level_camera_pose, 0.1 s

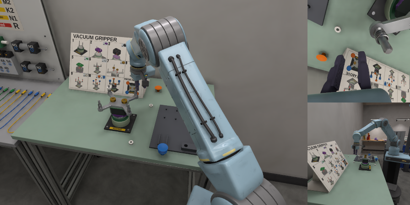R -62 522 763, -3 100 4, -83 0 -56, 28. Base. Camera 651, 1 62 78, 100 -2 0
R484630441497600504417500444028 B500500500

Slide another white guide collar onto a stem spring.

R493640444499600502417500444028
